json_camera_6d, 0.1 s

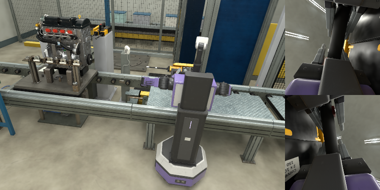R 467 -264 2197, -43 -86 27, -9 -25 -96, 37. L 408 -274 2197, 59 -81 5, 11 15 98, 45. Base. Camera 1247, 4 -86 -51
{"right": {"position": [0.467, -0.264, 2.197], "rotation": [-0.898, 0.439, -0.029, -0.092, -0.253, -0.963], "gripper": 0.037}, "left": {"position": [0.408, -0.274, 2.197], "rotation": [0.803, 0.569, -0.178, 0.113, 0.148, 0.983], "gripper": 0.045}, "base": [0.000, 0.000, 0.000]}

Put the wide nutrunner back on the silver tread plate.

{"right": {"position": [0.448, -0.248, 2.222], "rotation": [-0.892, 0.449, -0.061, -0.111, -0.347, -0.931], "gripper": 0.027}, "left": {"position": [0.389, -0.252, 2.223], "rotation": [0.767, 0.582, -0.272, 0.092, 0.320, 0.943], "gripper": 0.043}, "base": [0.000, 0.000, 0.000]}
